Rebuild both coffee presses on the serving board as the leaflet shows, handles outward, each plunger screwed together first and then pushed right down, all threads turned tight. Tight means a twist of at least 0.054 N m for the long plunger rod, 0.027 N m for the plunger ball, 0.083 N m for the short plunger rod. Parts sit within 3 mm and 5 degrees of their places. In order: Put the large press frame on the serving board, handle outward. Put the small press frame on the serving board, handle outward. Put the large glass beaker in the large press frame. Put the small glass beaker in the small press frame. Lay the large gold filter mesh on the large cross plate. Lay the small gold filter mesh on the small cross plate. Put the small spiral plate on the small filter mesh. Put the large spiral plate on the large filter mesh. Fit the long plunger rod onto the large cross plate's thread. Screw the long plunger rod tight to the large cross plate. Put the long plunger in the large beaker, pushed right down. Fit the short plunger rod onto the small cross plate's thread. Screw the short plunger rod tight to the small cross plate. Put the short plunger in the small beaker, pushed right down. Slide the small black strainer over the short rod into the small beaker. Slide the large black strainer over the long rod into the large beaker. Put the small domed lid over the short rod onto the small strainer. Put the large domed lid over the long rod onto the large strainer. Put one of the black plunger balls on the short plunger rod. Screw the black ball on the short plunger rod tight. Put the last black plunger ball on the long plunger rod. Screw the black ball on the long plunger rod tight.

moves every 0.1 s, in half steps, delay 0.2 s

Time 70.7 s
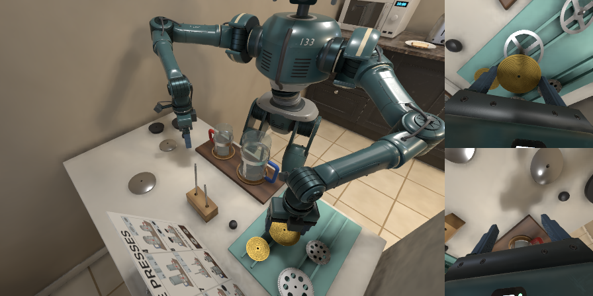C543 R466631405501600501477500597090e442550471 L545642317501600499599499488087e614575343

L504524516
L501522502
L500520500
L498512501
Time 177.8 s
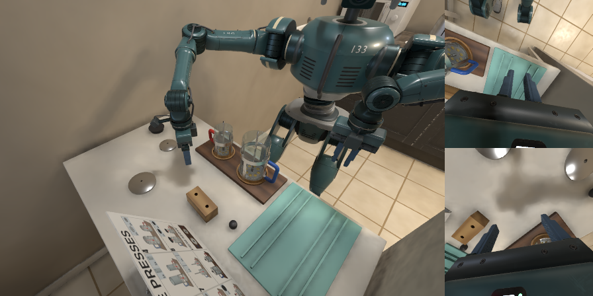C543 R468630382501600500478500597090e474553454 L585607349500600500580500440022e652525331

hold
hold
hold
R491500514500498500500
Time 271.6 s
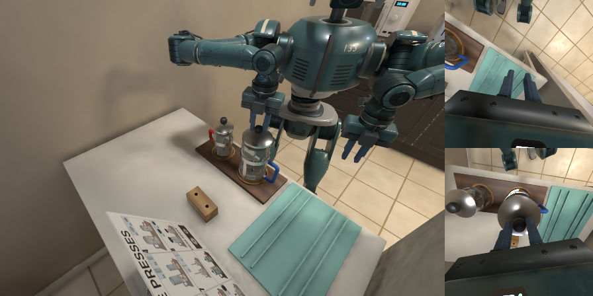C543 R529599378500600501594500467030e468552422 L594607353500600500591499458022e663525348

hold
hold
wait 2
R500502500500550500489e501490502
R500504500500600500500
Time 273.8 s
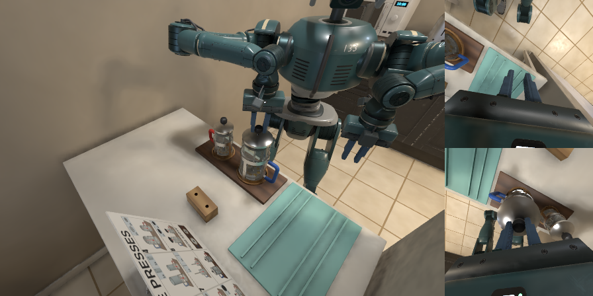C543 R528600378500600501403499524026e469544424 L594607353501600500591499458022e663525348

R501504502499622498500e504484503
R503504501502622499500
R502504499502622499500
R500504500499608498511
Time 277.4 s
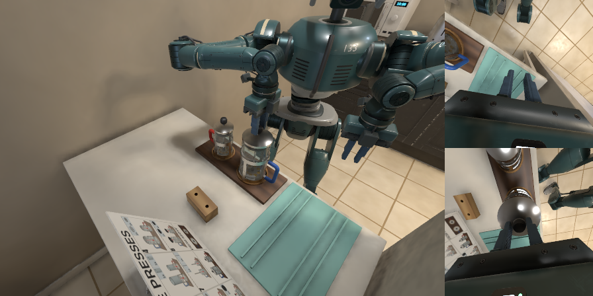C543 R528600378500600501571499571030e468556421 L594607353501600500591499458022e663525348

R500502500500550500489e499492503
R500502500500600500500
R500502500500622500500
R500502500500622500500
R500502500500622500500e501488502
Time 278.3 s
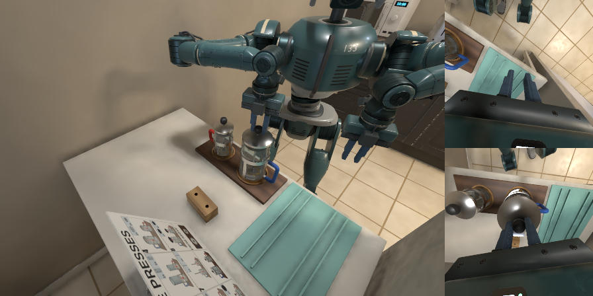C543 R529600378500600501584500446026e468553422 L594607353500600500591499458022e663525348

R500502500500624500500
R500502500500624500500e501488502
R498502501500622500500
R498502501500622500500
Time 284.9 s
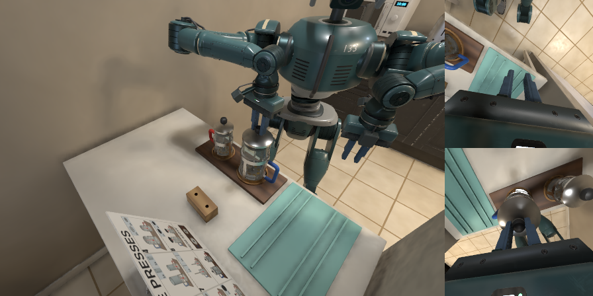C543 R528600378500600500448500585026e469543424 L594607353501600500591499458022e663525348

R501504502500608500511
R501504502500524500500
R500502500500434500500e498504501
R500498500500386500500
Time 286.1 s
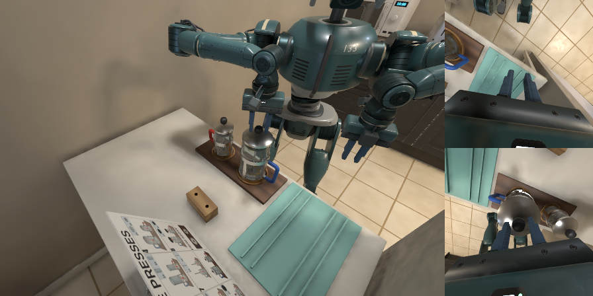C543 R529600378500600501401500510037e469545424 L594607353500600500591499458022e663525348

R500500500500378500500e499508498
R500500500500378500500
R500500500498378501500
R500502500498376501500
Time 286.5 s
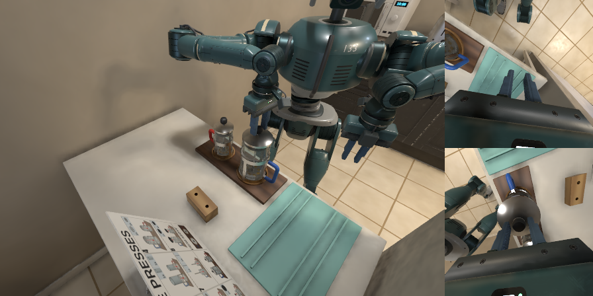C543 R529600378500600501430501429037e468548423 L594607353501600500591499458022e663525348

R498502501500376500500e498508501
R500500500500378500500
R500498500500378500500
R500500500500378500500
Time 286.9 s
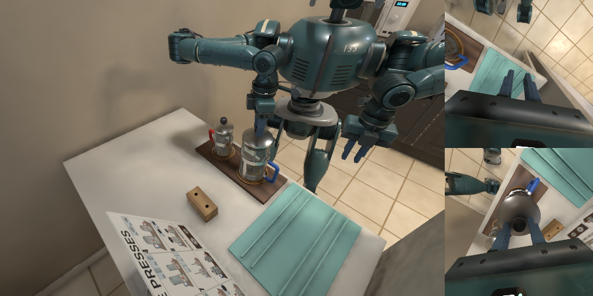C543 R528600378500600501512501401037e468551423 L594607353501600500591499458022e663525348

R500502500500378500500
R500500500500378500500e501508497
R500500500500378500500
R500500500500378500500
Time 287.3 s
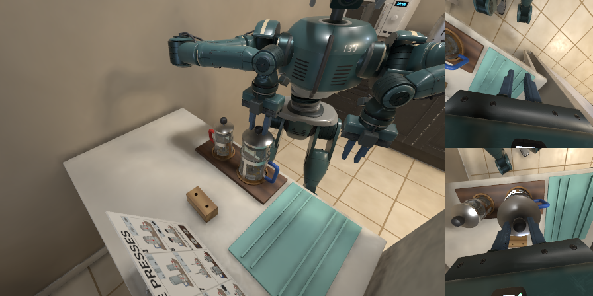C543 R529600378500600501585500448037e468553422 L594607353501600500591499458022e663525348

R500500500500376500493e503504496
R500500500498378501500
R500500500498386501500
R500500500500428500500
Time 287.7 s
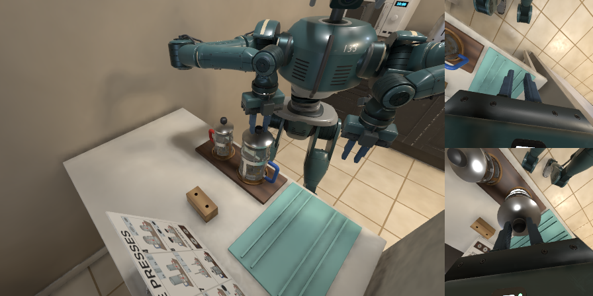C543 R529600378500600501594499534029e468555422 L594607353501600500591499458022e663525348

R500500500500472500500
hold
hold
R500502500500550500489
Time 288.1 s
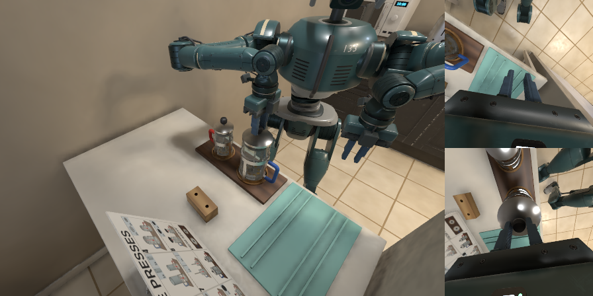C543 R529600378500600500571499571030e468556422 L594607353501600500591499458022e663525348

R500504500500600500500
R500504500500622500500e501486502
R500504500502622499500
R499504498502624499500
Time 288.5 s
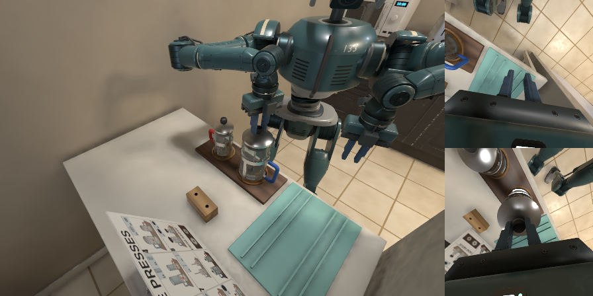C543 R529600378500600500595500532026e468556422 L594607353501600500591499458022e663525348

R499504498500624500492
R500504500500624500500
R500504500500622500500e499490503
R500504500500622500500
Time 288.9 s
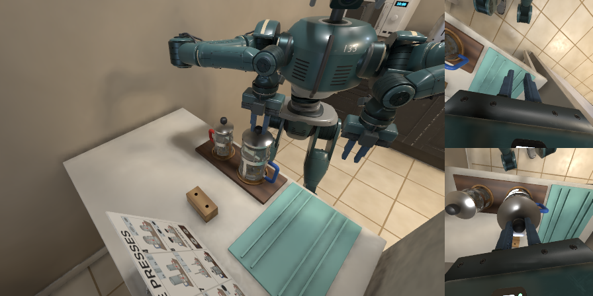C543 R529600378500600500584500445025e468554422 L594607353501600500591499458022e663525348

R498504501500622500500
R498504501500622500500e498486505
R498504501502622499500
R500504500502622499500
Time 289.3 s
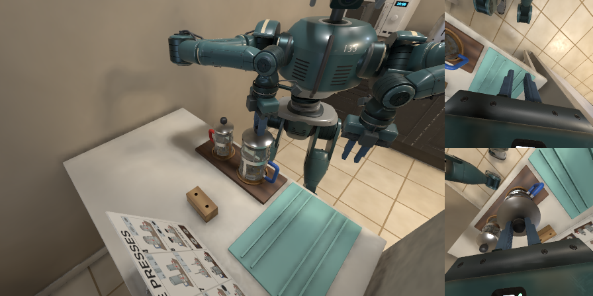C543 R529600378500600500510500400025e468552422 L594607353501600500591499458022e663525348

R500504500500624500500
R500504500500624500500e501488502
R500504500500622500500
R500504500500622500500
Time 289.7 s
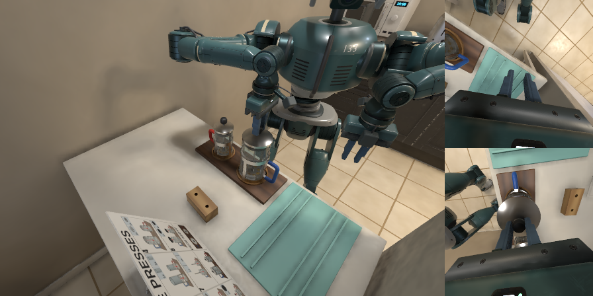C543 R529600378500600501428500430025e468549423 L594607353501600500591499458022e663525349

R501504502500622500500e498488505
R501504502499624498500
R501504502499622498500
R500504500502622499500e503486501
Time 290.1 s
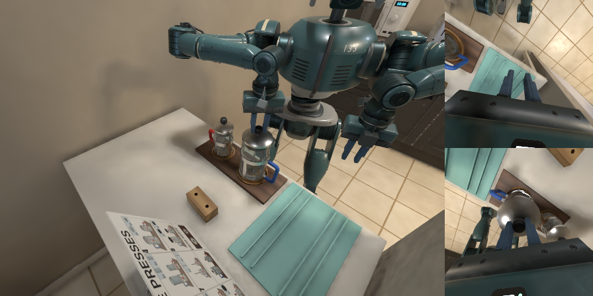C543 R528600378500600500401499512025e469547423 L594607353501600500591499458022e663525348

R500504500502622499500
R501504502500624500500
R501504502499624498500
R502504499499622498500e502484504
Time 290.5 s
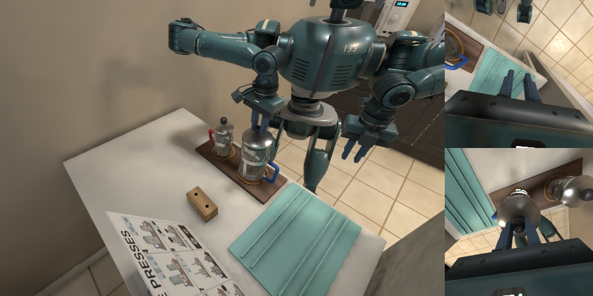C543 R528600378500600501448499585025e469544424 L594607353500600500591499458022e663525348

R502504499501606497511
R502502499500524500500
R500500500500434500500
R500496500500386500500
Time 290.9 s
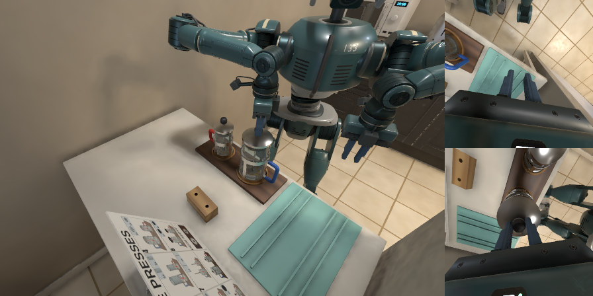C543 R529601378500600501523499597032e469541424 L594607353500600500591499458022e663525348

R500496500500378500500
R500498500500378500500e499510498
R500500500500378500500
R500500500500376500500
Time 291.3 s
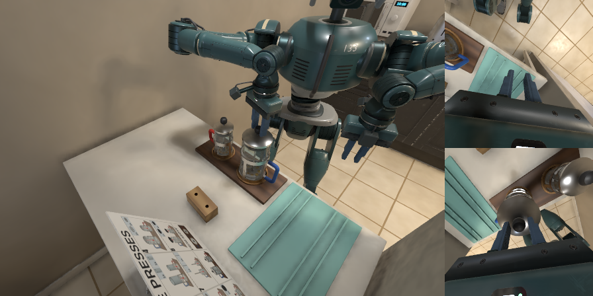C543 R529600378500600501446499584036e469544424 L594607353501600500591499458022e663525348

R500500500500376500493
R498500501498378501500e498508501
R500502500500394500477
R500502500500478500500
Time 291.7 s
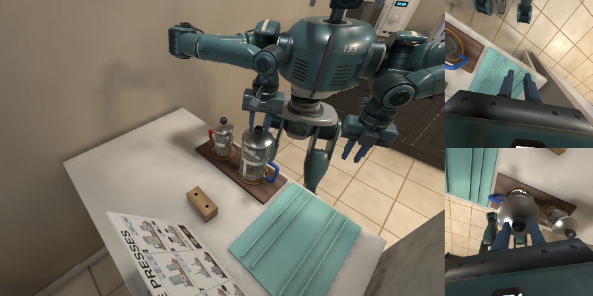C543 R529600378500600501401500510031e469547423 L594607353501600500591499458022e663525349

R500504500500568500500
R500508500500612500500e499492503
R500512500499622498500e500488504
R500514500499624498500e503492501
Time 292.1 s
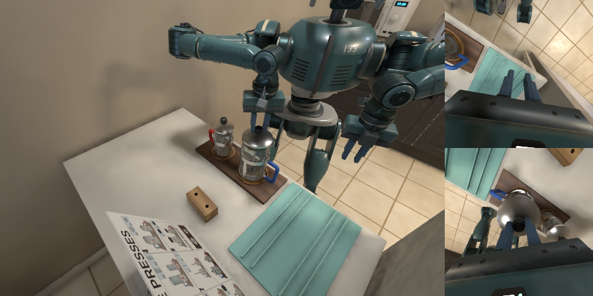C543 R529600378500600501401499512026e469547423 L594607353501600500591499458022e663525349

R500518500502624499500e502494499
R500518500502624499500e502494499
R500518500501626497500e501494502
R498518501501626497500e503496501
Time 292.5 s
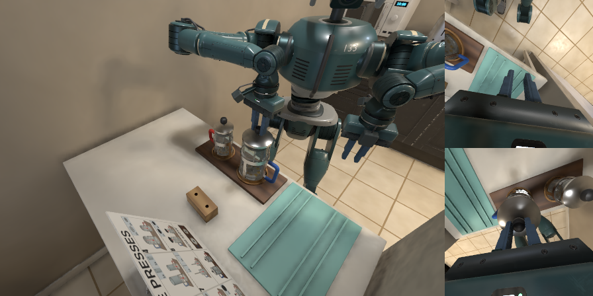C543 R529600378499600500447500585026e469544424 L594607353500600500591500458022e663525348

R498516501502618499500e501492502
R498516501502574499500
R500516500502530499500
hold
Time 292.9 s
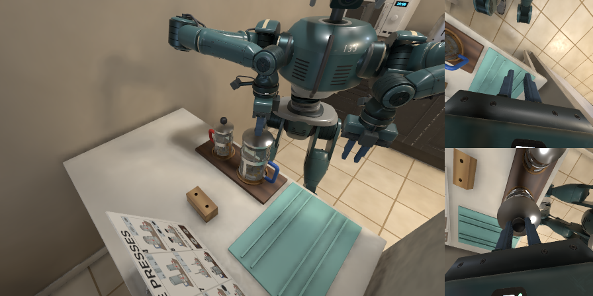C543 R529600378500600500528501596026e469541424 L594607353501600500591499458022e663525348

hold
R499508503
R497502504
R499500503504502500500
R499500503503502501517
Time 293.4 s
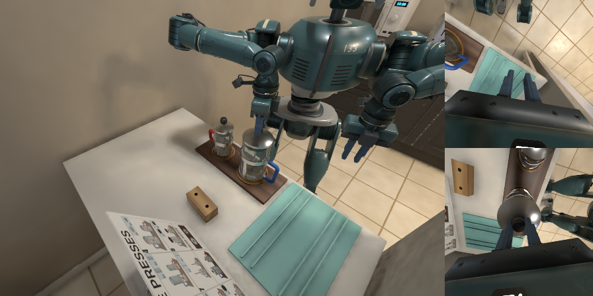C543 R529600378500600499533501594026e469541424 L594607353500600500591499458022e663525348

hold
R500500500502500499500
R500500500
R500498500
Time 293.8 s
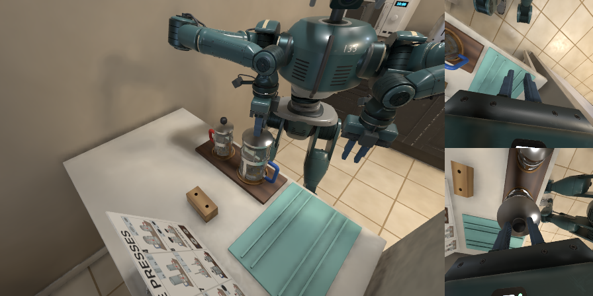C543 R528600378500600500534500594038e469541425 L594607353501600500591499458022e663525349

R500480500
R496458500500498500500
R483436507500484500500
R465426514500464500537
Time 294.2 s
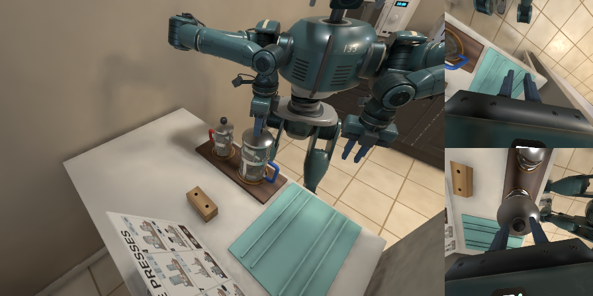C543 R528599378500600501534499594043e470540425 L594607353501600500591499458022e663525349

R433434527500438500500
R409452537500422500500
R416472533500436500500
R442486524500458500500
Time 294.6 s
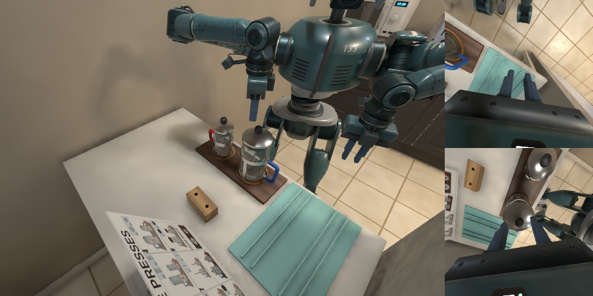C543 R521585381500600501508499600051e467538433 L594607353500600500591500458022e663525348

R472494511501480502500
hold
hold
hold
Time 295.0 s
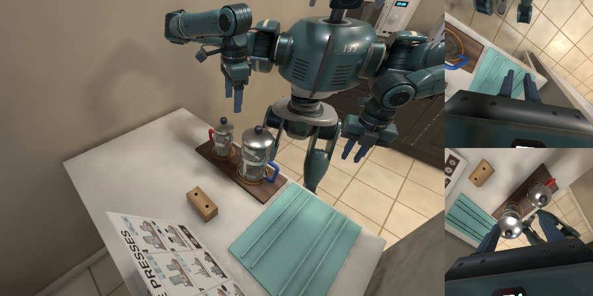C543 R508580387501600501474499597080e463542444 L594607353501600500591500458022e663525349

hold
hold
hold
hold
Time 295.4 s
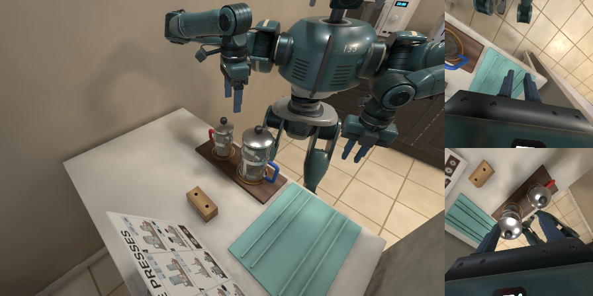C543 R508580387500600501474499597080e463542444 L594607353501600500591499458022e663525349

hold
hold
hold
hold
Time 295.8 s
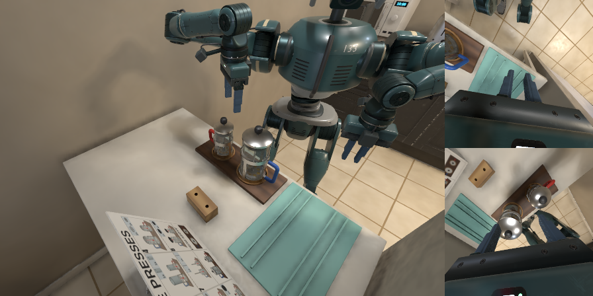C543 R508580387500600501474499597080e463542444 L594607353501600500591499458022e663525348

done
